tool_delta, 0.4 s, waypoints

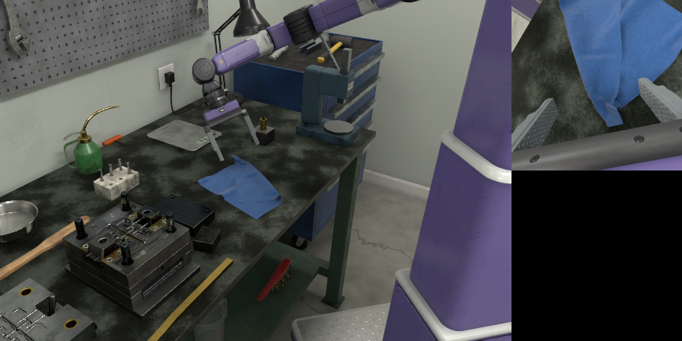R -46 672 1274, 42 82 -39, -90 31 -31, 110. Camera 734, 1 51 86, 100 -1 0

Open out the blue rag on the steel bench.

R562490479498479490500
